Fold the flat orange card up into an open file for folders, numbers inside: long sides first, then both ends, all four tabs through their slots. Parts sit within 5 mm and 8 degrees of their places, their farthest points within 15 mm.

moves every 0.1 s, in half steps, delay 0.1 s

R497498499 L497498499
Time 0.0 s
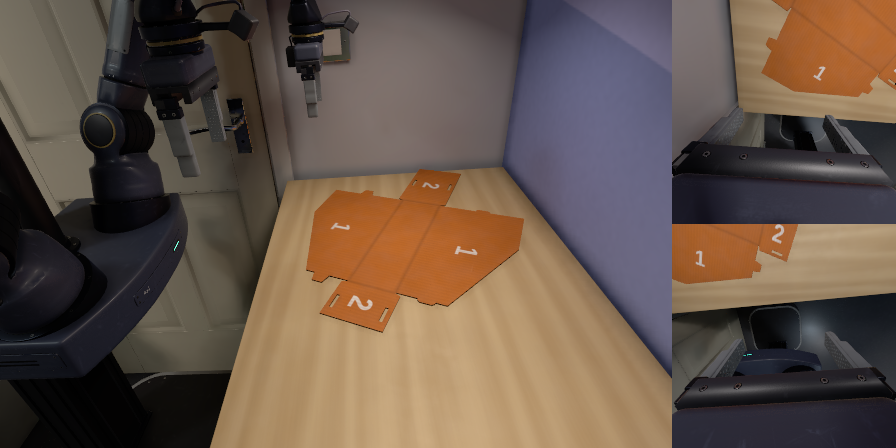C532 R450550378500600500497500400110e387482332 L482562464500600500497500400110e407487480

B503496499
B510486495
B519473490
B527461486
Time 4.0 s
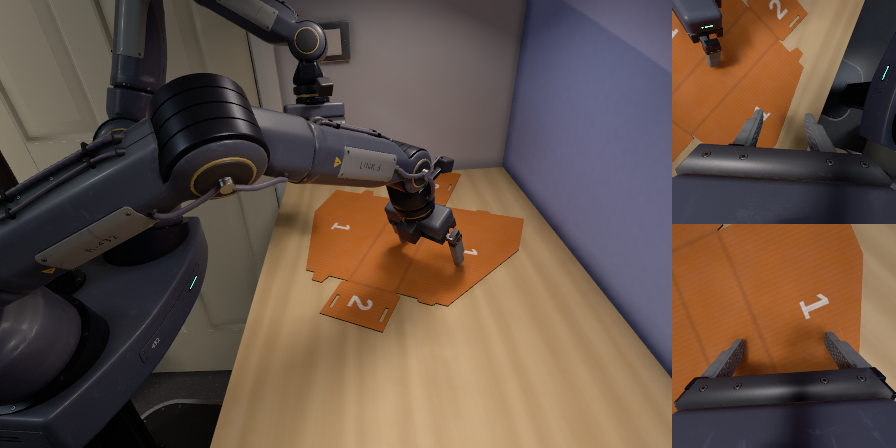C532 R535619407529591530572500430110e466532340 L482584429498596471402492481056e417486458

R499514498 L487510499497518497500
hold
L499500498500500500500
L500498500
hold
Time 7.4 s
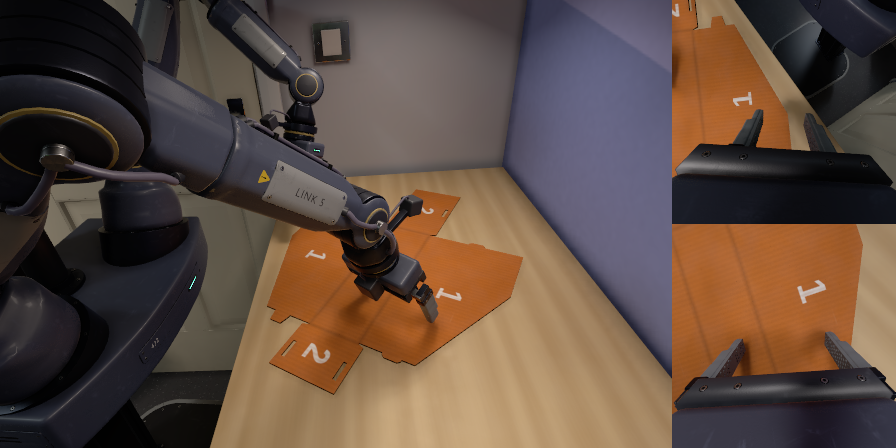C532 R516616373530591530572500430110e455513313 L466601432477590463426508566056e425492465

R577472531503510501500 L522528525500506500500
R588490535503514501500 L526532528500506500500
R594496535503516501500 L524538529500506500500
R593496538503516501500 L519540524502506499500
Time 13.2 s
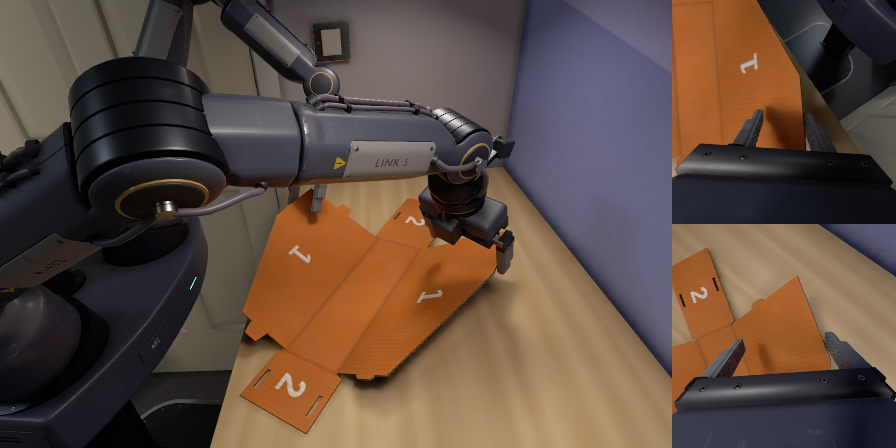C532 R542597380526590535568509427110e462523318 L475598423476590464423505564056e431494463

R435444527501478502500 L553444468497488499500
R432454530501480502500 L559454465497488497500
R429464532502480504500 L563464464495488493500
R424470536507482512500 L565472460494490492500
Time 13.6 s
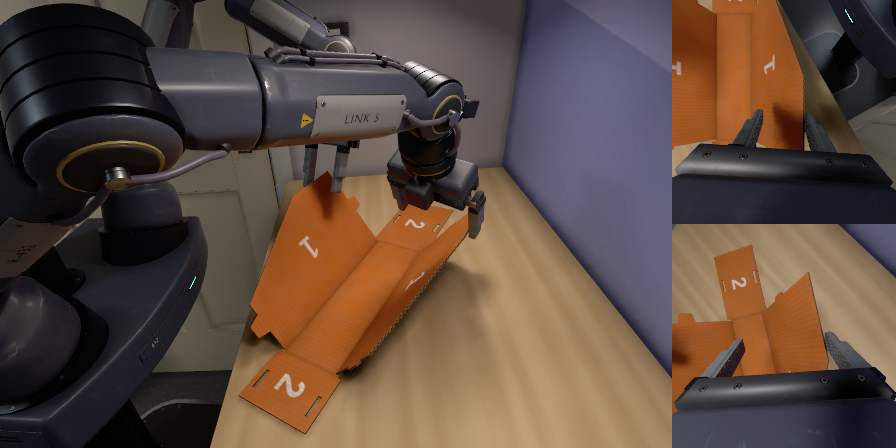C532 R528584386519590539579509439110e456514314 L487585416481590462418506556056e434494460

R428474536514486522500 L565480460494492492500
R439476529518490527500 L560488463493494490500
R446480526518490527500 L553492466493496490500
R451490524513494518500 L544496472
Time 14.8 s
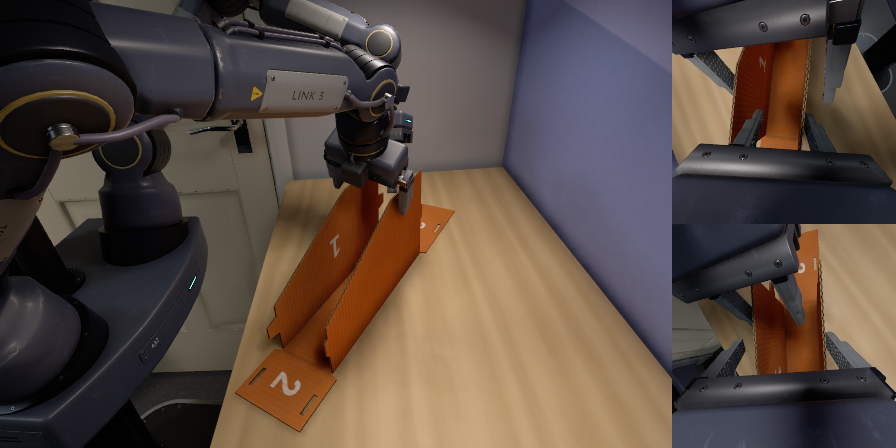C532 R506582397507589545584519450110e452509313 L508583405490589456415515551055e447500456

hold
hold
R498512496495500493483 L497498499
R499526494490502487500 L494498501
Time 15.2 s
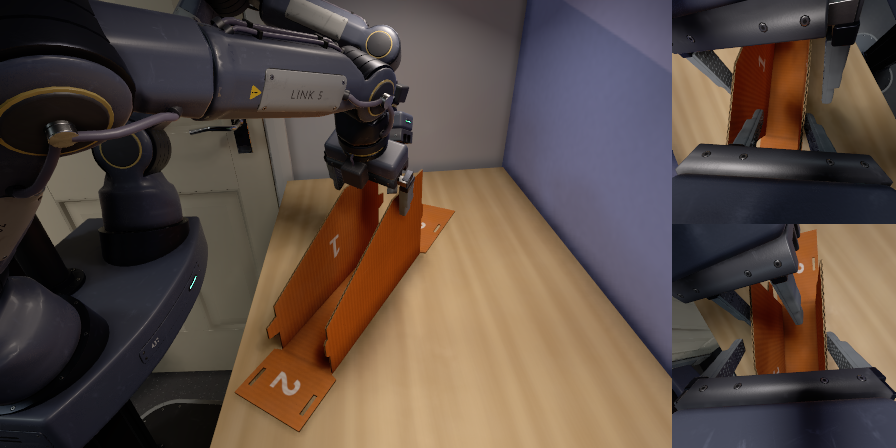C532 R506582397507589545584519449110e452508314 L508583404490589456415515551055e447500456

R499534494489502485500 L491496504
R501536493489502485500 L489492509502498499500
R500536491490502487500 L495480513503490501500
R499536492491502489500 L503464516506482504500
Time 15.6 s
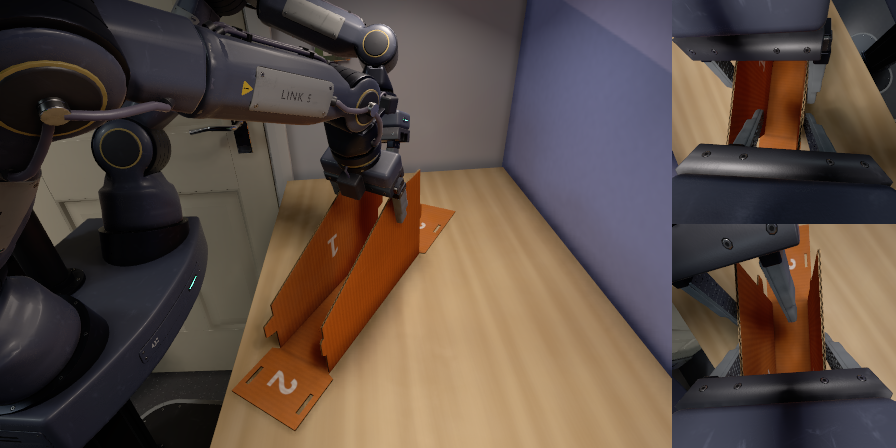C532 R507589396518591537585505447094e450506318 L507583406490590457415515550055e444498457

R497536493495502493500 L513448520507476506500
R496534495 L518440527510470507500
R498526495 L530448539510466509500
R498518496 L539466548510466509500
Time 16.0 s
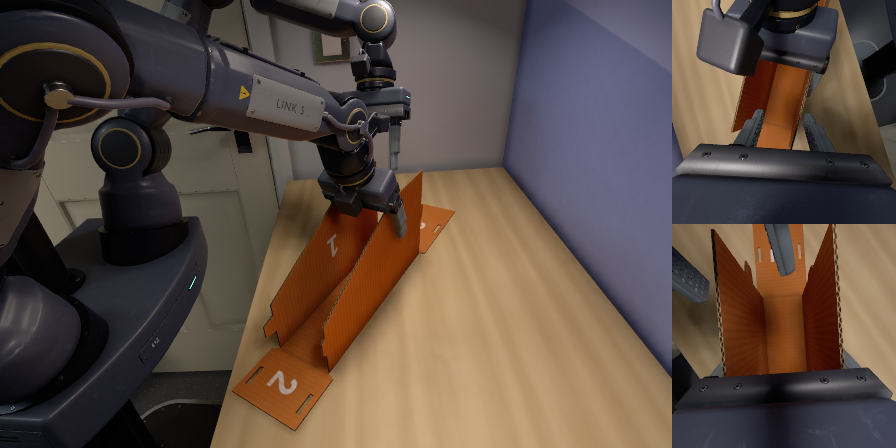C532 R507595395522591534584500446094e451506320 L510573410494591459407510536055e441496456

L546488554510466509500
L550502559512466508500
L550510559512466508500
L550510559512466508500
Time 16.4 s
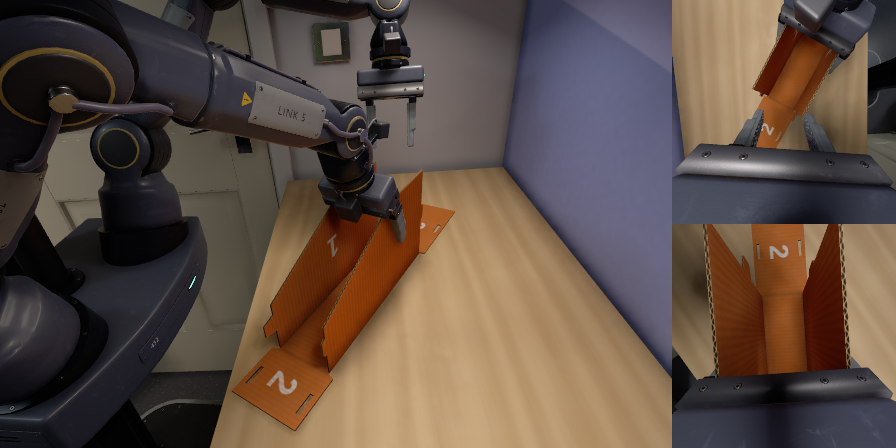C532 R507597395522591534584500446094e451506320 L519570421497594465401502513055e445498454

L550508559510466509500
L549508557510466509500
L549514557512466508500
L546520554511468506500
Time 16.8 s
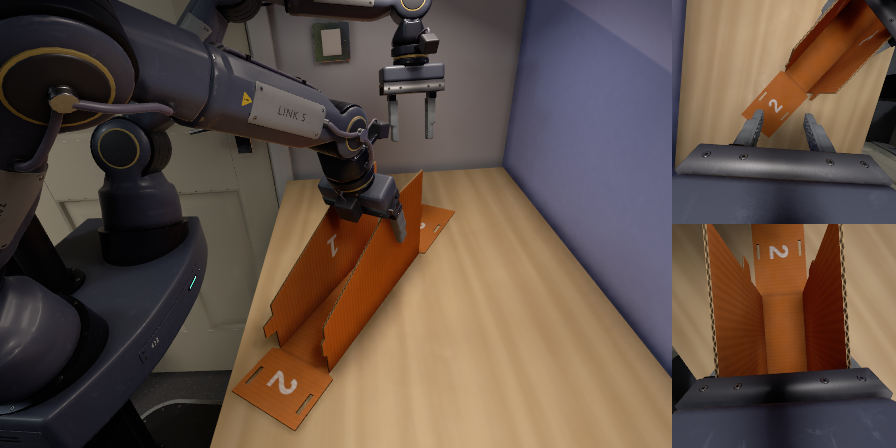C532 R507597395522591534584500446094e451506320 L531572435499596473401495484055e455506453

L538536547511466506500
L527554536512466508500
L516566521510466509500
L508572514510466507500
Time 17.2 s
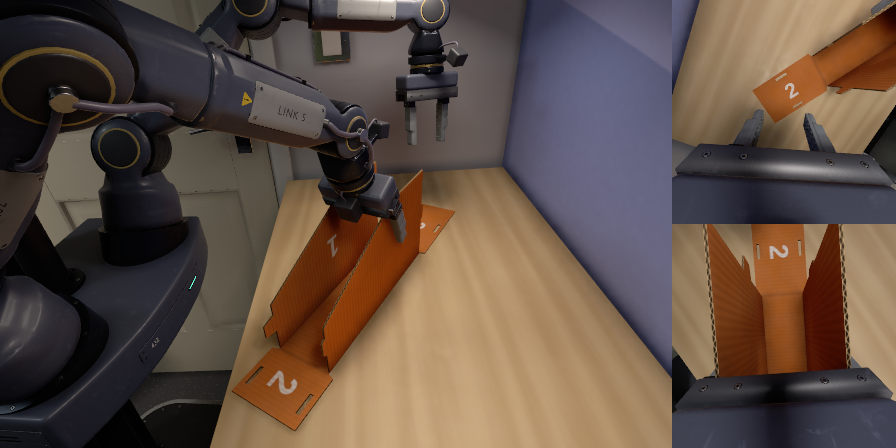C532 R507597395522591534584500446094e451506320 L539581445499598481409491460055e462514451

L504572514511466506500
L503572512512468508500
L504574509512466508500
L505576511512466508500
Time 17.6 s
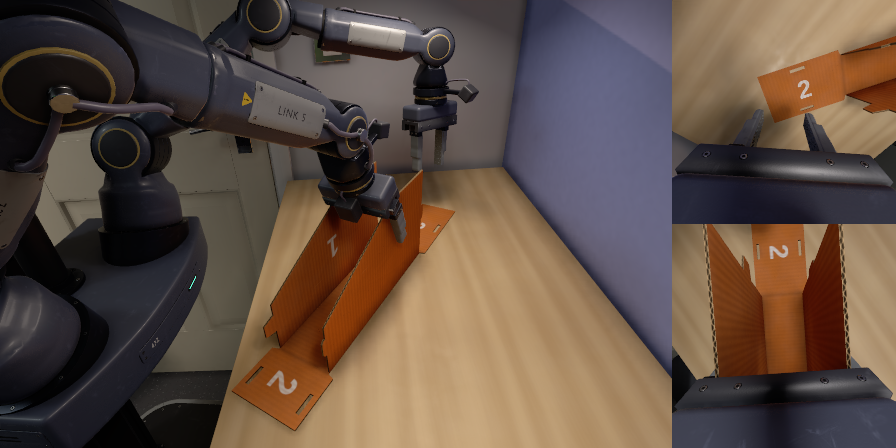C532 R507597395522591534584500446094e451506320 L540595447497599487420490441055e465517450

L502574510510468507500
L502572510509472505500
L501564506506484504500
L499556503503494501500
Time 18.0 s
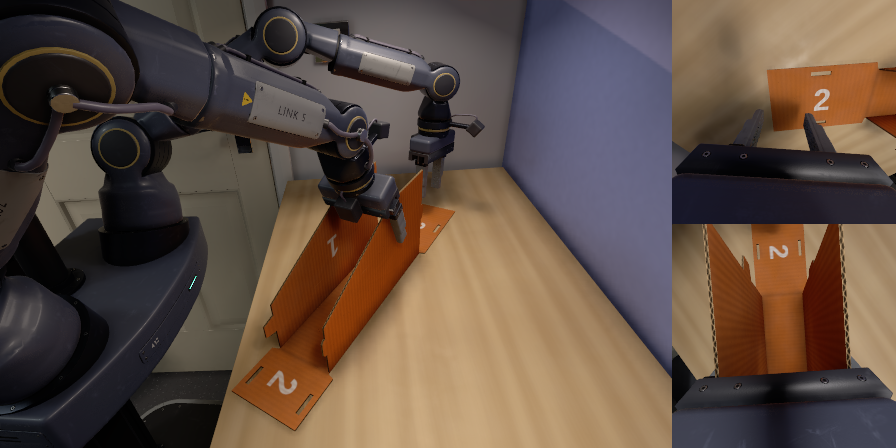C532 R507597395522591534584500446094e451506320 L541611450494600494436491424055e471525447

L498540501
L497524499
L498510496
L498504496
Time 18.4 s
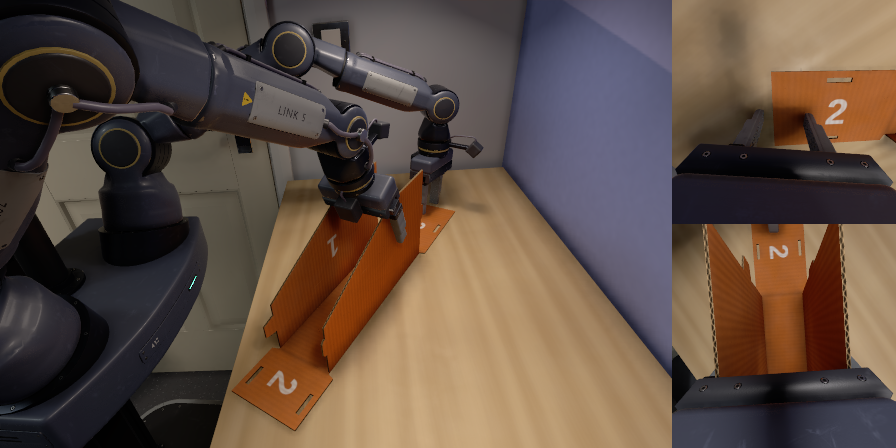C532 R507597395522591534584500446094e451506320 L541620450494600495438492422054e473530447

hold
hold
L493502490498502501500
R497508499 L490500483
L488500477
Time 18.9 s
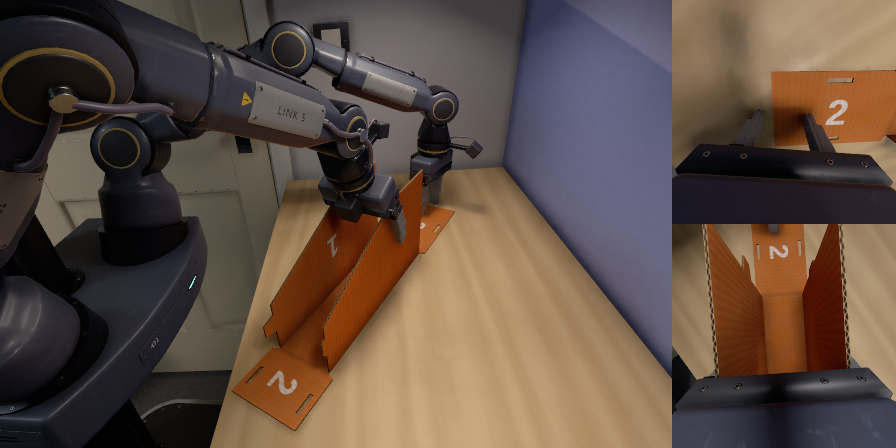C532 R507597395522591534584500446094e451506320 L541621450495600495438493422056e473530447

L485500476
L489496481492498497500
L492492486486494493500e488482512
L494484487481490487500
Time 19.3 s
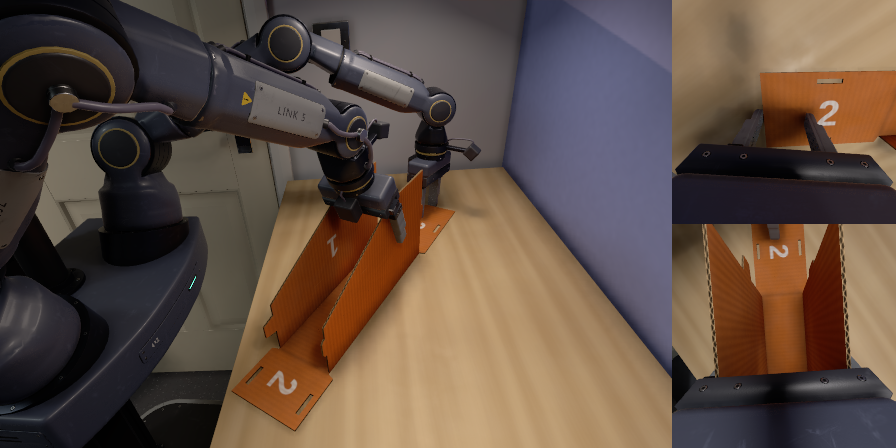C532 R507597395522591534584500446094e451506320 L540620447496600494439493421057e472527447

L494478487480488480500
L494470485482488475500
L495464483489488470500
L491456480497488469500
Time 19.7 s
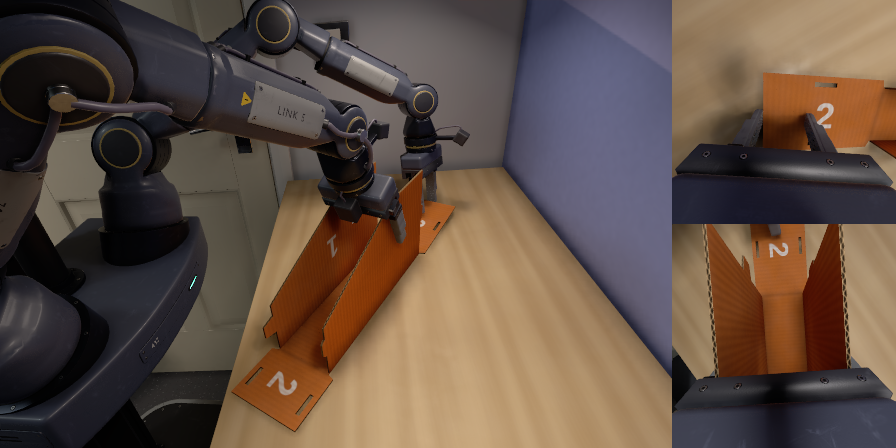C532 R507597395522591534585500447094e451506319 L540617447511598483444492417057e466519452

L489450476501492469500
L483442472497500484500
L480436470491508500500
L475434463487508510500
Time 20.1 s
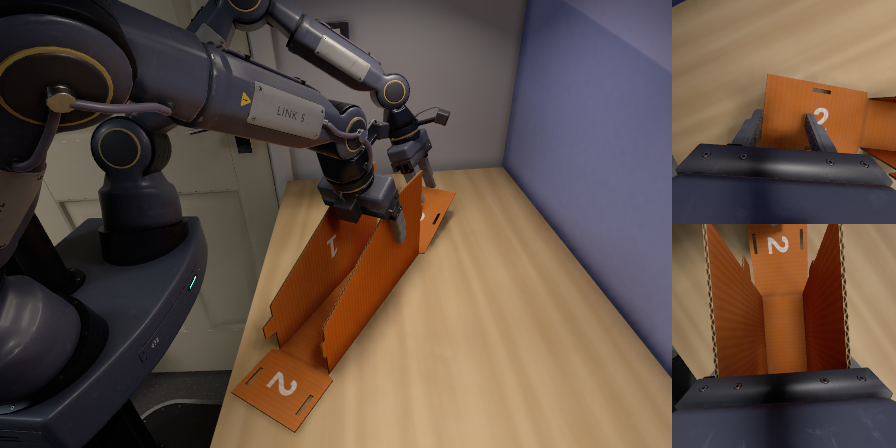C532 R507597394522591534585500447094e451506319 L539607445532593484449503414057e455507453

L472436458487504515500
L468440448487502519500
L464446444488504523500
L460452439491504528500
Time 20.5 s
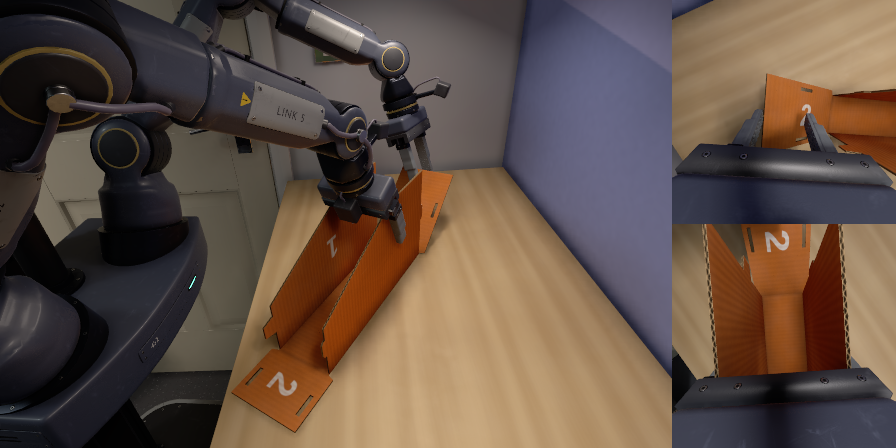C532 R507597394522591534585500447094e451506319 L534593438524594477447493416057e450502453

L460452439493504529500
L461460441496506530500
L463468446498506529500
L469476455501506526500
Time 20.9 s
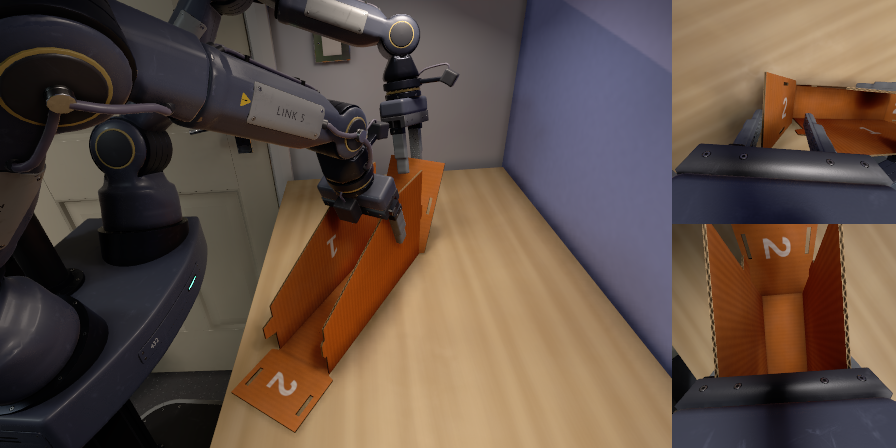C532 R507597394522591534585500447094e451506320 L526583425502596472447477418055e451500447

L473480459501506522500
L478486466501504513500
L482492473
L481494476
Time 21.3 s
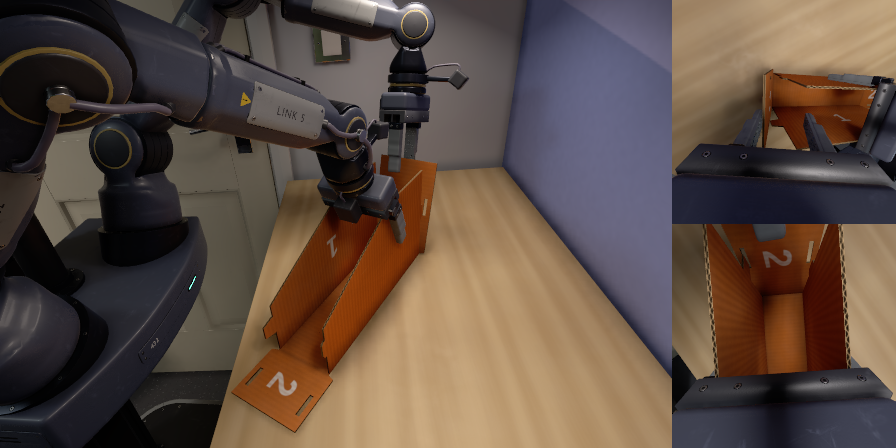C532 R507597394522591534585500447094e451506320 L521580418489596473448471420055e453501444

L484494479
L484494479
L487496480
L487498482
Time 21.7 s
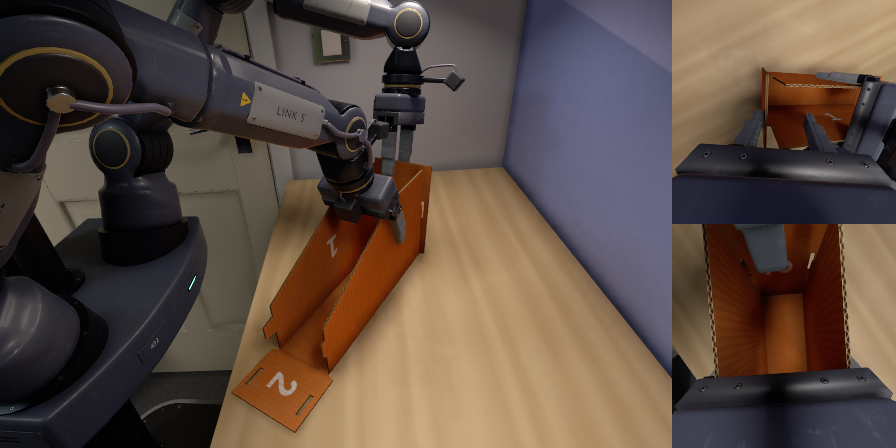C532 R507597394522591534585500447094e451506320 L518579413489596473448471420055e451499443

L488498483
L489498485
L491498489
hold
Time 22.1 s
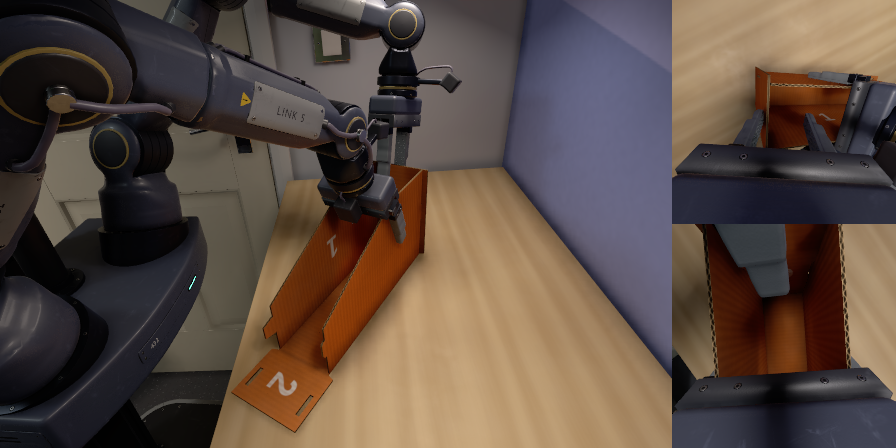C532 R507597394522591534585500447094e451506320 L516579409489596473448471420055e450498442

hold
R498506501500500500516 L498510496
L500524500
R498502501 L500540500
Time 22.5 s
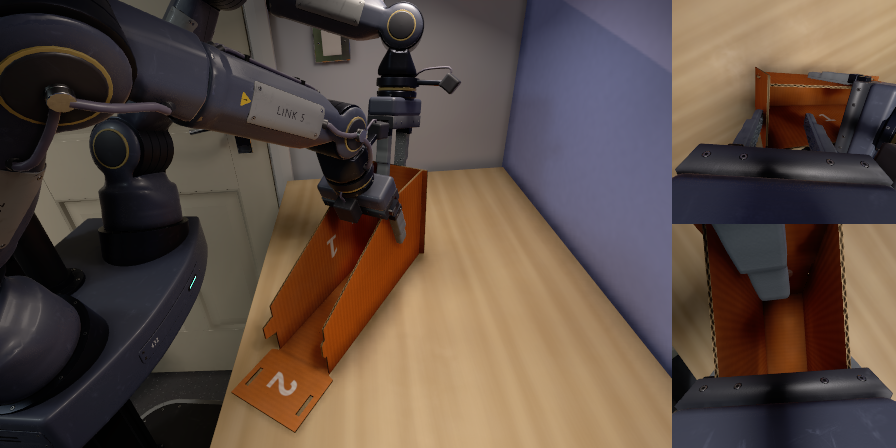C532 R507597394522591534585500447094e451506320 L516581409489596473448471420055e450498442

R497496497 L500546500
R491478489 L500546500
R485458480 L497544499
R477432468e467474460 L496540500
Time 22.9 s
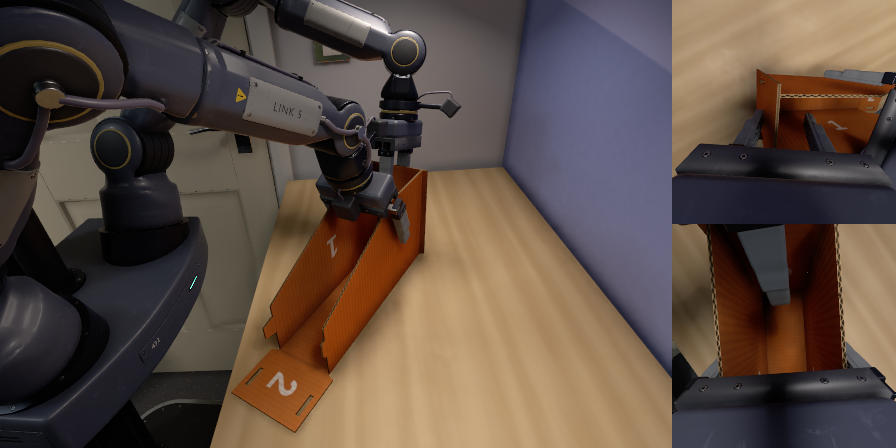C532 R505593392522591534585500447110e448504317 L516590409488595473448471420055e454501442

R471420460500502500500 L497536499
R468428453501506502500 L498528496
R466446454500512504500 L497520497
R464466453501522506500
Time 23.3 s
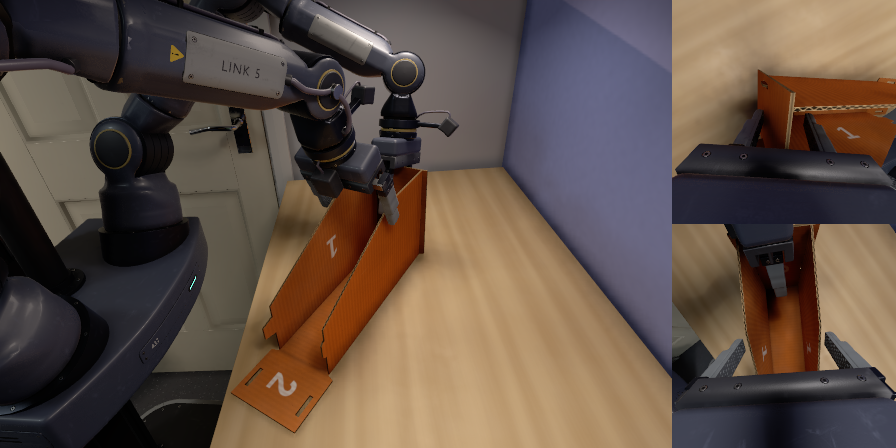C532 R500580385522591534583501444110e440498310 L516596409489596473448471420055e456503442

R463482451500532509500
R462492449500538509500 L497508499
R464498453500538509500
R464504448498538510500
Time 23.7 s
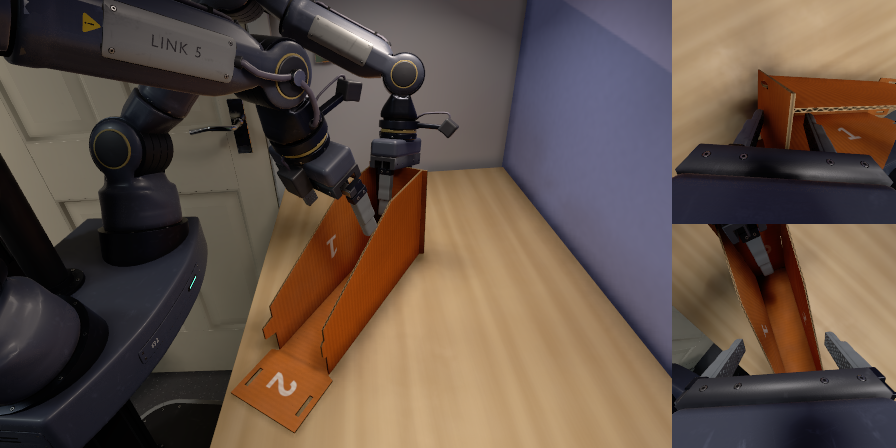C532 R492576374525593528567505426110e429492306 L516596409489596473448471420055e456503442

R465508450498536510500
R465512450500536509500
R467514449500538509500
R468516448500538509500
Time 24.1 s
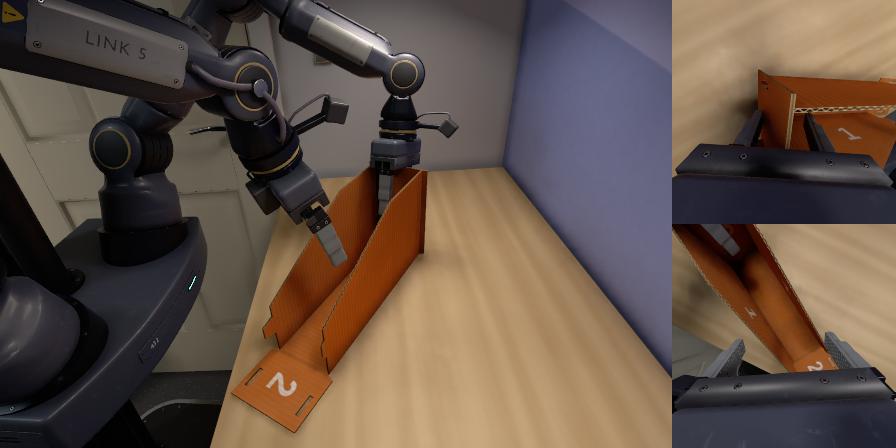C532 R485578363525594521544508411110e420487304 L516596409489596473448471420055e456503442

R467516449498538510500
R467516449498536510500
R467516449500536509500
R467518449500536509500
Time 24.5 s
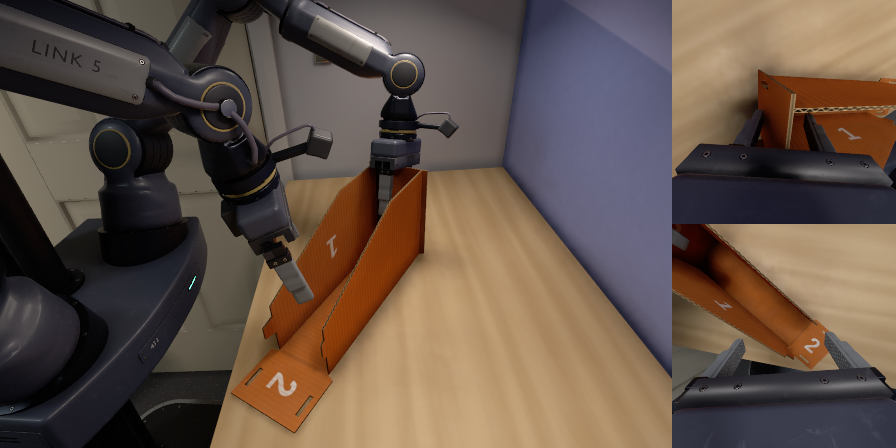C532 R479582353523596514518510402110e413485303 L516596409489596473448471420055e456503442

R465520450500538509500
R467526455498538510500
R471534458498538510500
R477544468498538510500
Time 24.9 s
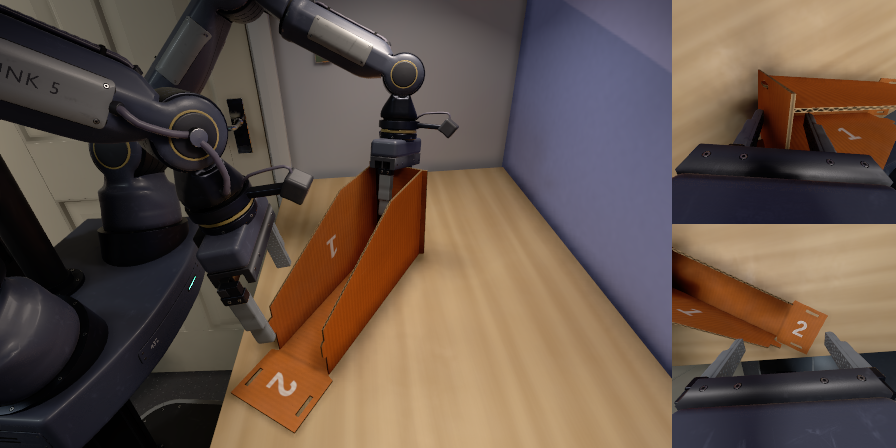C532 R472587343520598507490509401110e408484302 L516596409489596473448471420055e456503442

R484554479500536509500
R491564489499536507500
R493572494499536507500
R496578500500536509500
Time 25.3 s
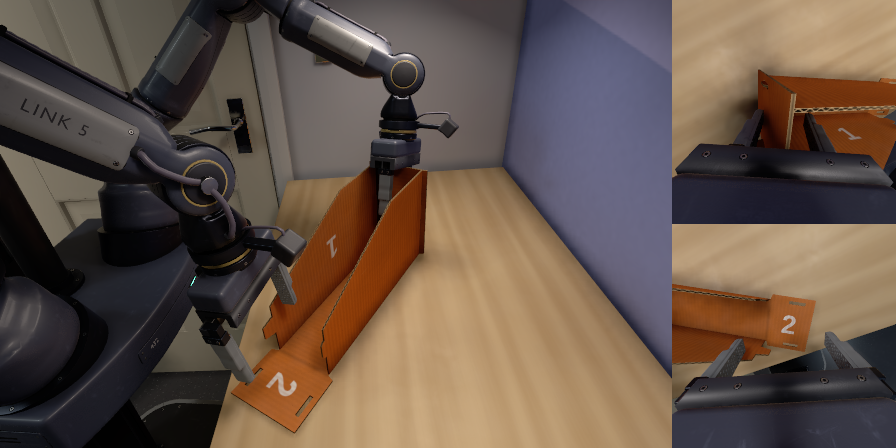C532 R469601339514599501460507408110e418486306 L516596409489596473448471420055e456503442

R496578502500534509500
R498572501500522504500
R498564501
R498546501500502500500
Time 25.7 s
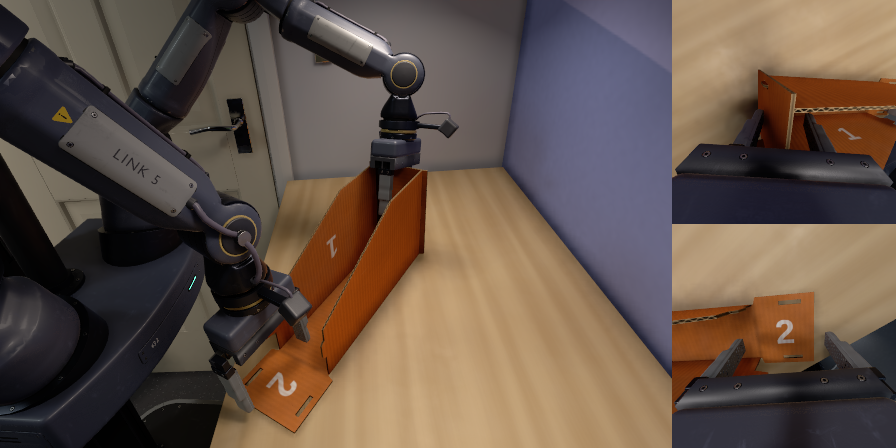C532 R469615339510599499445505416110e429490312 L516596409489596473448471420055e456503442

R498528501
R499512498
hold
R497502499
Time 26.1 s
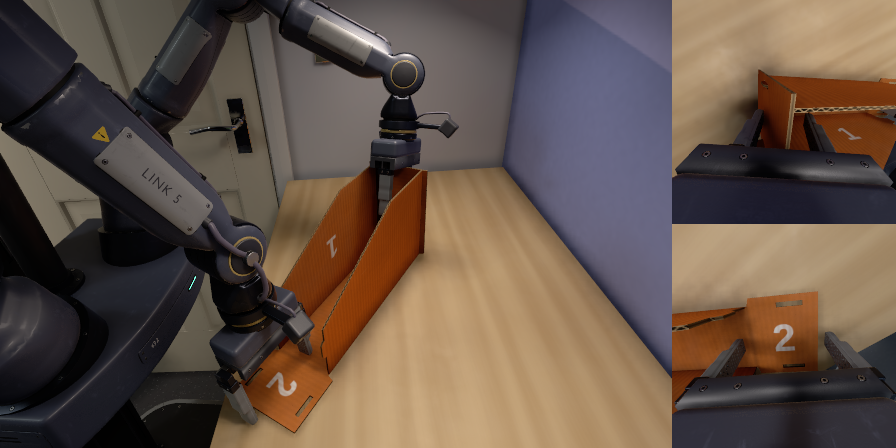C532 R469620339510600499445504417109e435493316 L516596409489596473448471420055e456503442

hold
R498502501
R505500507
R510500513502498499500
R514500518e510508498
R512498517
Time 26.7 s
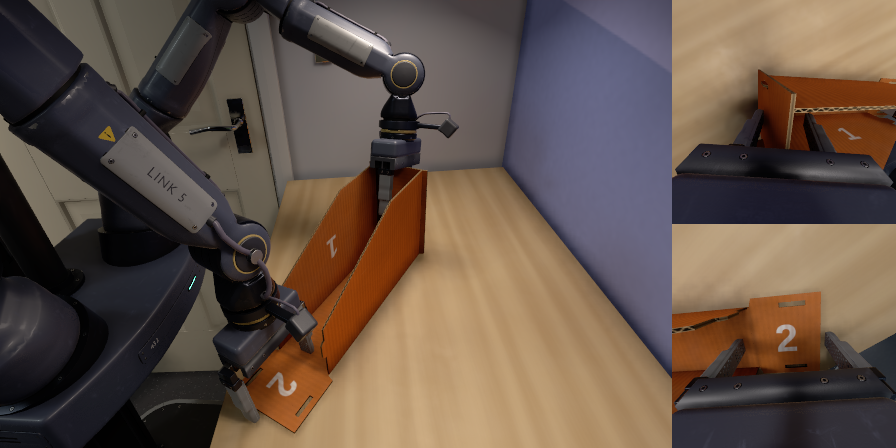C532 R470620340509600498445504416110e436493316 L516596409489596473448471420055e456503442

R507496512
R507490512
R507482510
R507472512
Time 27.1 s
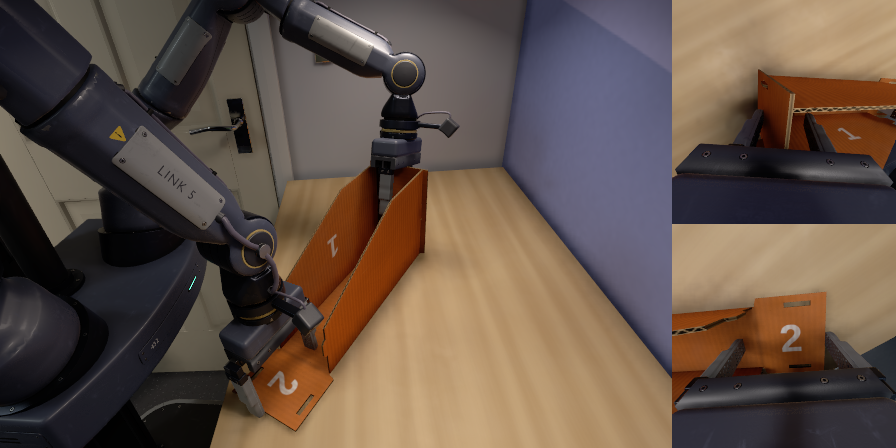C532 R471620341509600498446503416110e436494316 L517596410489596473448471420055e456503442

R508462514505498496500
R510454517508498492500
R514448522513500490500
R518446527517500488500
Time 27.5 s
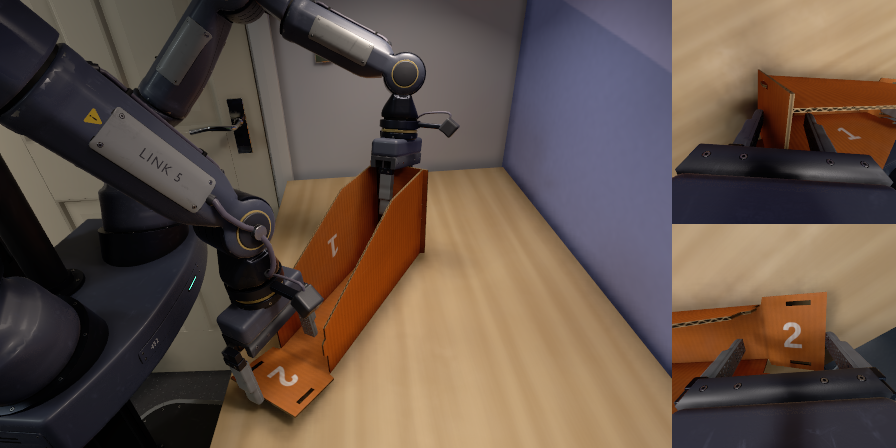C532 R472613342510600499446505416110e431491313 L517596410489596473448471420055e456503442

R522448534517500488500
R523454538517498488500
R522462536517498488500
R521470532516500491500
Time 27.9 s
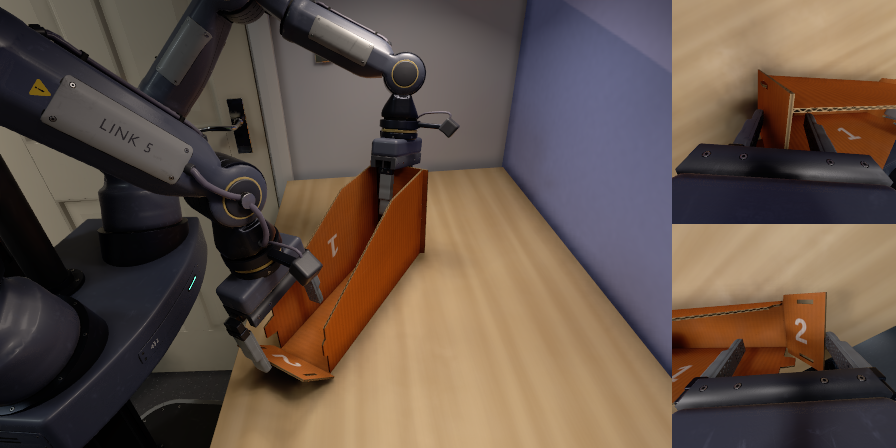C532 R475603348516598509447516417110e424488309 L517596410489596473448471420055e456503442

R518476531512500493500
R517482528510500493500
R516486526
R513492525
